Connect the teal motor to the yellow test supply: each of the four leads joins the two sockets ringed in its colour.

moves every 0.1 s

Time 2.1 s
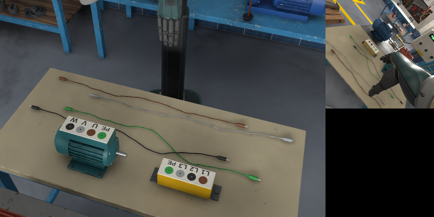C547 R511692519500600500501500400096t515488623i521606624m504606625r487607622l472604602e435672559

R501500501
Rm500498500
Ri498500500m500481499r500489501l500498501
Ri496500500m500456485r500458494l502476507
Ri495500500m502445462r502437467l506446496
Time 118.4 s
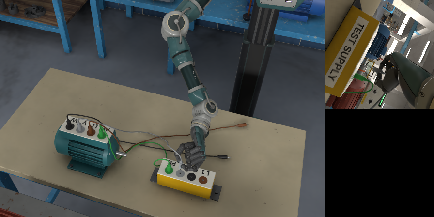C547 R515752421419520445556497417002t518534606i519557608m507545563r490543556l478542551e515696532

hold
hold
hold
R501501501501500500500
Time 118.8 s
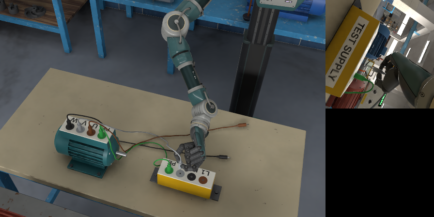C547 R515752421419520445556497417002t518534606i518557608m507545562r490543556l478542551e515696532

R501503501
R502506502501500500500
R502509502502500499500e504501497
R502510502
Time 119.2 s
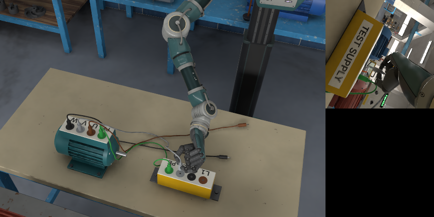C547 R515755421419522445556499417002t518534606i518557608m507545562r490543556l478542551e516696531

R502509502
R502509502
R502508501
R501505501
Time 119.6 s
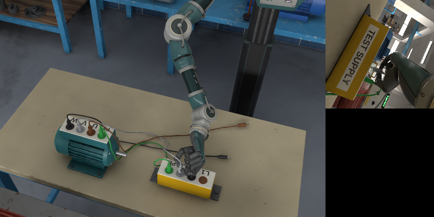C547 R515759421419523445556499417002t518534606i518557608m507545562r490543556l478542551e517698531

R501502501
R501501501
hold
hold
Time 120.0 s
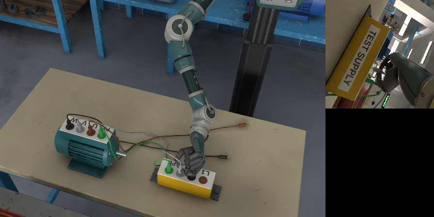C547 R515760421419522445556499417002t517534606i518557608m507545562r490543556l478541551e518699531

R501502501t501508496i501492496m500500501l501500500
R501504501t502513493i503487493r500499501
R501505502t503518489i504482489
R501507502t503520488i504481487
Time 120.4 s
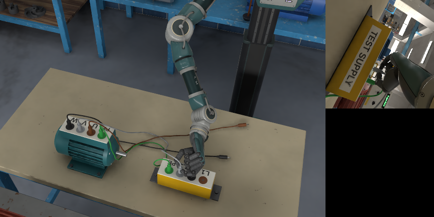C547 R515761421419523445556499417001t517535605i518557608m507545563r490542557l478542551e518700531

R501508502t504522486i505479485r500501499
R502507502i505478484
R501508503t504522486
R501509503
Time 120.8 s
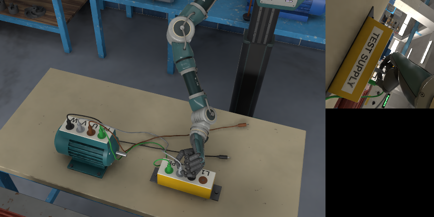C547 R515762421419522445556498417001t516536605i518557608m507545563r490543556l478541551e519701531

R501510503t505522486
R501511503
R500510503
R501511503
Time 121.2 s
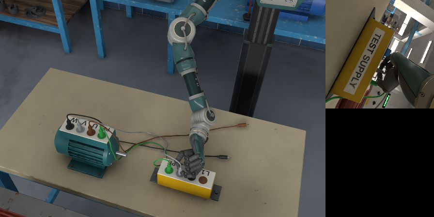C547 R515763421419522445556498417001t516536605i518557607m507545563r490543556l478541551e520702530

R501512503
R501512503
R501509503
R501506502
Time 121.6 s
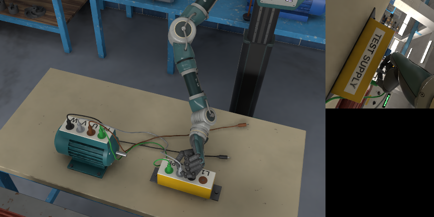C547 R515763421419522445556498417000t515536605i518557607m507545563r490543556l478541551e520702530

R501505502
hold
R501505502501500501500
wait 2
R501502501
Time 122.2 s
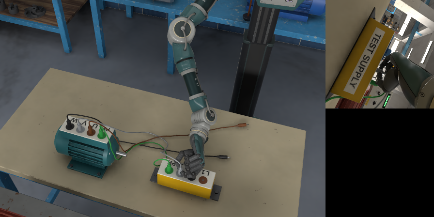C547 R515763421419522445556498417001t516536605i519557607m507545563r490543556l478541551e520702530

R501498501t504517490i504483489
R501498501t501506497i501493497
Rt499500500i500500501
R501498501t499499500i500501500
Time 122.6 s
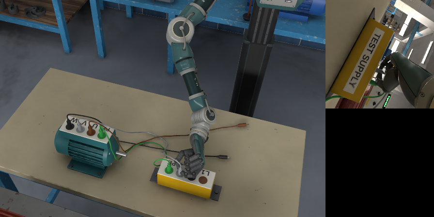C547 R515763421419523445556499417002t516534606i518559609m507545563r490543556l478541551e519701531

Rt500498499i500501499
Rt500497499i500501499
Rt500494500i499506500m500499502r500499501l500499501
Rt500492502i499508500m500499505r500500503l501498503
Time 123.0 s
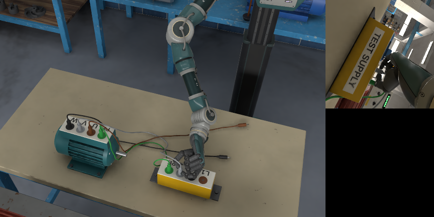C547 R515762421419523445556499417009t516529605i518563608m507545564r490543557l478541552e519701531

Rt501496501i499506500m500498507r500499504l500498505
R501499501t501500501i500502500m499499507
Rt501502500m499500505r500497504
Ri500499500m500500504r500498504l501500502
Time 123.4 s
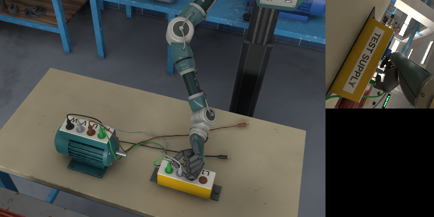C547 R515762421419522446556499417012t517528607i517567608m506543572r490541562l478539556e519701531

Rm500500502r500499505
Rr500500502l500500502
Rr500500502l500500502
hold
R504498503
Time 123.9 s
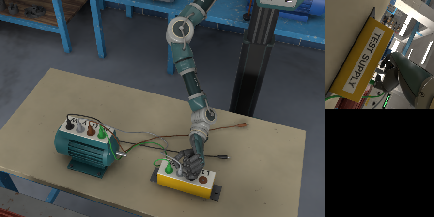C547 R515762421419523445556499417011t517528607i517566608m506543574r490540566l479539559e519701531

R506497505
R510495508e497496500
R515494510t500498500i500501500e497495499
R520493514501501498500
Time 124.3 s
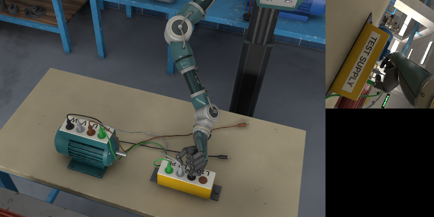C547 R519761424419522445556499417012t517528607i517566608m506543574r490540566l479539559e518699531

R522492518502502495500i500501500
R521492520502503492500
R520493520503504489500
R519495521504505485500
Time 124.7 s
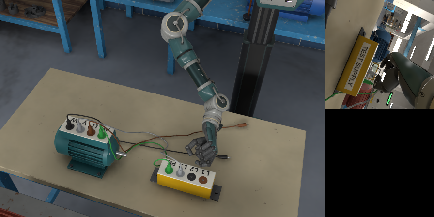C547 R527758432420533450552496415014t517526607i517567608m506543574r490540566l479539559e514698534

R518495521504506483500
R517496522504507483500e492495506
R518496522504506483500
R518496522505506483500
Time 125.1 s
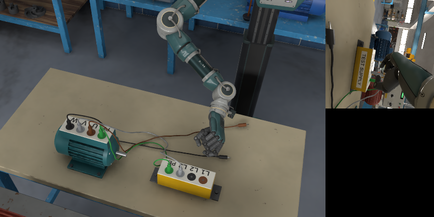C547 R534757440426553458543489411014t517526607i517567608m506543574r490540566l479539559e510696538

R517496522505506482500
R517496521505506482500
R516497521504507483500
R515498518504507483500
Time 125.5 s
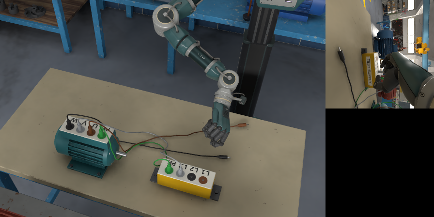C547 R542756450441575469530485406014t517526607i517567608m506543574r490540566l479539559e507696542

R514500514505506483500e495497505
R512503509505506483500e497497503
R511506504504506482500e498500503
R510509501504506482500
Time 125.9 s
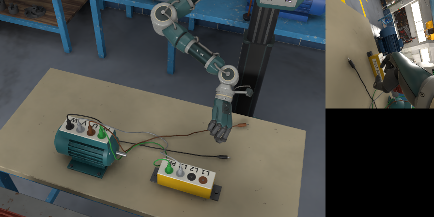C547 R548758455461589479518485403014t517526607i517567608m506543574r490540566l479539559e505695543

R508511498505506483500
R507511497505506483500
R507511497504506482500
R507511497504506483500
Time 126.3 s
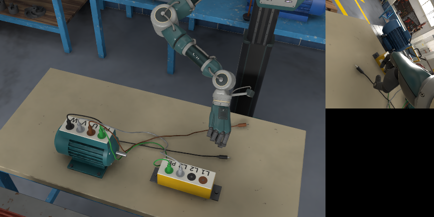C547 R552763454484598488505489401014t517526607i517567608m506543574r490540566l479539559e506697544

R507512497504506483500
R508512497504506483500
R507512497504506483500
R506515498504505485500
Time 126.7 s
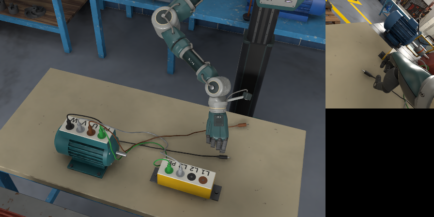C547 R555769452508600495494495400014t517526607i517567608m506543574r490540566l479539559e507700545

R505516498503504488500e504505499
R505516499502503491500e504505498
R504515500501502494500e504506499
R502512501e503505500
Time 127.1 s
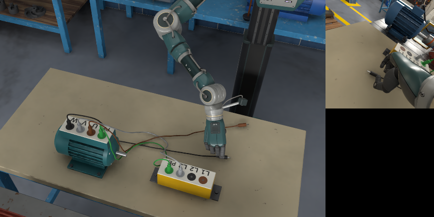C547 R557776451522597498489500401014t517526607i517567608m506543574r490540566l479539559e509703544

R501507501
R501503501
R501501501
hold
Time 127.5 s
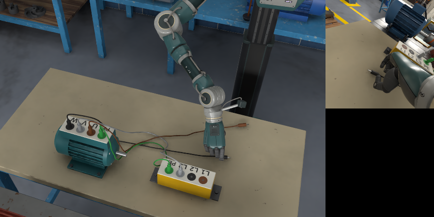C547 R557778451522597497489500401014t517526607i517567608m506543574r490540566l479539559e509704544

hold
R501503501
R501506501
R501512501500501500500
R502515500
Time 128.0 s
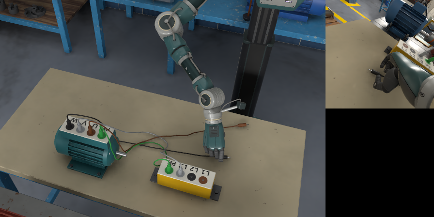C547 R557781452522597497488500401014t517526607i517567608m506543574r490540566l479539559e510705544

R502516500
R501514500
R500511502
R501506501
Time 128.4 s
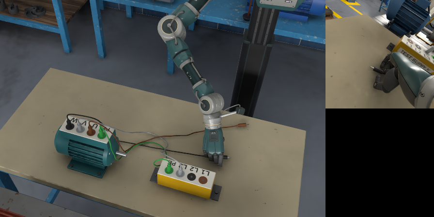C547 R557787451523597497488500401014t517526606i517567608m506543574r490540566l479539559e513708544

hold
hold
Rt500505500i500495500
hold
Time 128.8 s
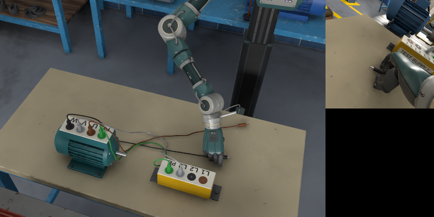C547 R557787451523597497488500401013t517527606i517566607m506543574r490540566l479539559e513708544

Rt500504501
Rt500502501i501496501
Ri501496501
Rt500502500i501495500
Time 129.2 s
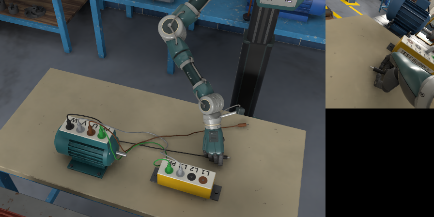C547 R557787451523597497488500401006t518531606i519561608m506543574r490540566l479539559e513708543

Rt500503500i500495500
Rt500504500i500495500
Rt500501500i500499500
Rt500502499i500498498m500500498r500500498l500500499
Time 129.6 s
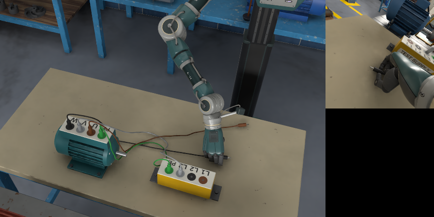C547 R557787451523597497488499401003t518533606i519558608m506543574r490540566l479539559e513708543

Rt500505498i501495497m500500497r500500497l501500497
Rm500500497
Rt500505499i501494498m500500497r500500497l501501497
R501501502m500500497r500500497
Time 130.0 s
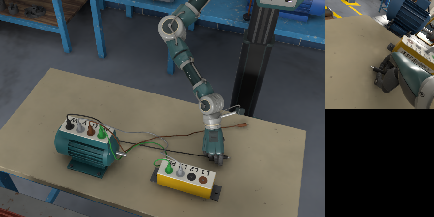C547 R557787451523597497488500401002t518534605i519558607m506543570r491540563l479539556e513708544

R501497502m500500497l500500498
R501492502m500500497r500500497l500500498
R501485502t500504498m500500497l500500498
R501480501t500502499i501496499m500500497r499501497l500501498
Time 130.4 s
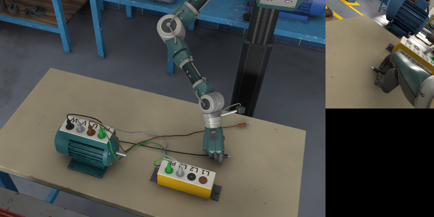C547 R557784451522597497488500401002t518534606i518558608m506543566r491540559l479540553e512707544

R501481501t500501499i500497499m500501498r499501499
R501485501m500501500r499502500l500501500
R501491501m500500501r500501501l500500501
Rm500500502
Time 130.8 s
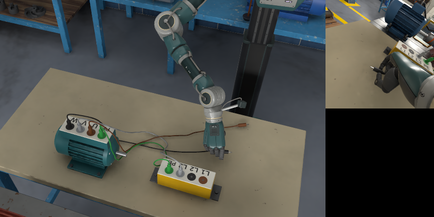C547 R557778451522597497488500401002t518534606i518558608m506544565r490542558l479541553e510705545

hold
hold
R501498500500499502500t500503498i501494497
R500496499499499504500t500505497i501493496m500500499r500501499l500500499
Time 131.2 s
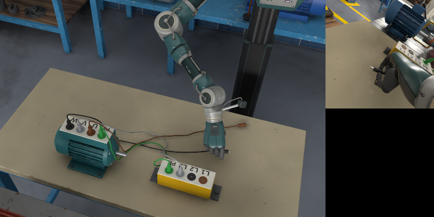C547 R557777451521598497489500401002t518534606i518558608m506544566r490542559l478541553e510704544

R498492498498498507500t500506497i501492496m500501498r500501498l500501499e499493496
R497489497497496510500m500501497l500501498
R495485495497495514500r500501498
R495483495496494517500
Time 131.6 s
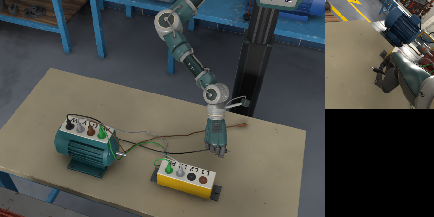C547 R554773449505600494495494400002t517534606i518557608m506545563r490543556l478542551e509702543

R494482494496494518500
R494482494496494518500
R494482494496494518500
R494482494495493518500
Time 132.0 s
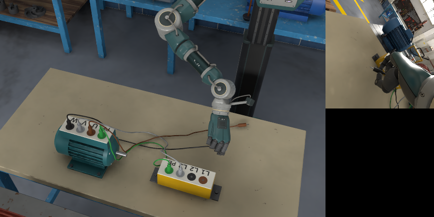C547 R550765446479597487507488401002t517534606i518557608m506545563r490543556l478542551e510698540

R493483494495493518500
R493483494496494518500
R494483494496494518500e501490492
R494483493495494518500
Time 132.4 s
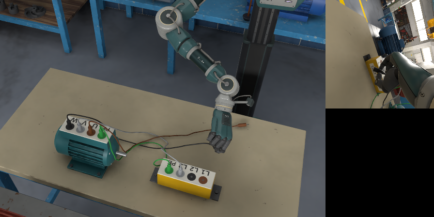C547 R546758443457587478520485403002t517534606i518557608m506545563r490543556l478542551e510695537

R493484494496494518500
R493484494496494518500
R493484493496494518500
R492487492496494518500
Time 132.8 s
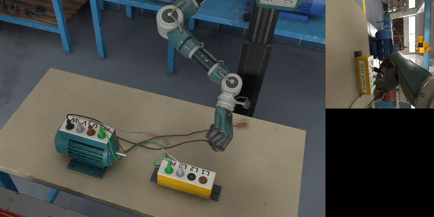C547 R542751439438572469532487406002t517534606i518557608m506545563r490543556l478542551e510692535

R490491488495493518500
R488495485495493518500
R487498482496494517500e507498492
R486500480496494517500e509499490
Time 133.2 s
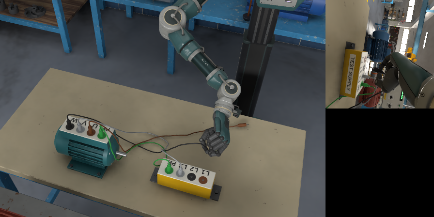C547 R535749431425552458544491411002t517534606i518557608m506545563r490543556l478542551e512692532

R486502478495493518500
R486504478495493518500t501507497i502492496
R486504480496494516500
R486505483497495514500t501506497
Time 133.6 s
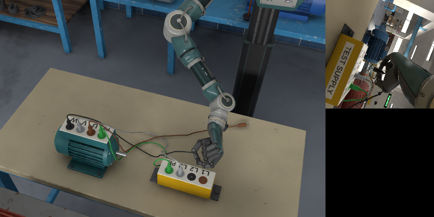C547 R528750422420530449553498415002t517534606i519557608m506545563r490543556l478542551e517693529

R489505486497497510500i501493496
R492504490498498506500
R495503494499499503500
R497503498
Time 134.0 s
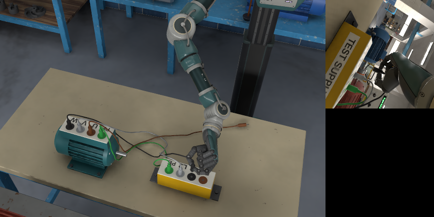C547 R525752417419522446555501417002t518534606i519557608m506545563r490543556l478542551e520696527

hold
hold
hold
R501501501499499500500
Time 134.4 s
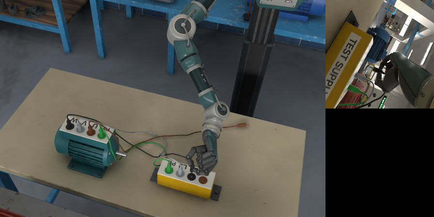C547 R524752417419522446556500417002t518534606i519557608m506545563r490543556l478542551e520696527

R501503501498499500500
R501507502497500499500
R503508503496500499500
R503507503496500500500
